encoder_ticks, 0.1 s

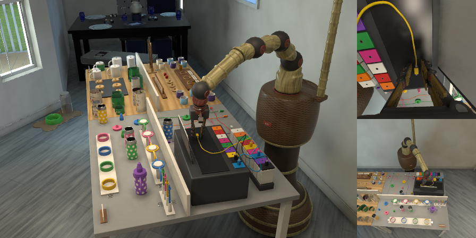R joints -4 47 29 36 -11 75 131, 795 7 191, -11 -19 -98, 83 -55 1, 28. Torso joints 288. Base. Camera 1840 1162 1102, -55 -69 -47, -78 63 -1
2001,2588,2374,2456,1929,2904,3539,28,288,0,0,2048

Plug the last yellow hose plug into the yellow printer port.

2001,2587,2375,2457,1929,2905,3539,0,288,0,0,2048
